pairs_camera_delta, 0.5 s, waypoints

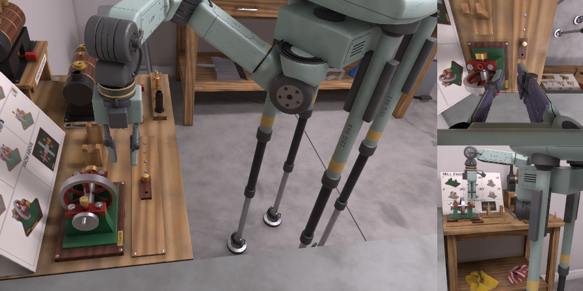R -195 15 739, -10 76 65, 98 -4 20, 28. Base. Camera 666, 9 -75 -65

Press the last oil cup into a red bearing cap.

position x=+24 y=+29 z=+99 rotation rx=+0.2 ry=+0.4 rz=-0.5 | base forward=+0 left=+0 turn_left=+0.0
